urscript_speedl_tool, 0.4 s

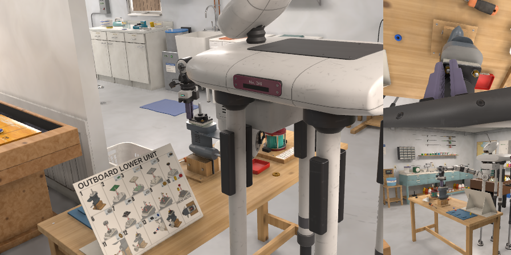R -49 580 1810, -1 100 0, 39 0 92, 10. Base. Camera 858, -2 33 94, 100 7 0

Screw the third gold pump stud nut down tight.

speedl(in_tool([0.000, 0.002, 0.000, 0.00, 0.01, 0.35]), a=5)
rq_move(255)
set_base([0.000, 0.000, 0.000])
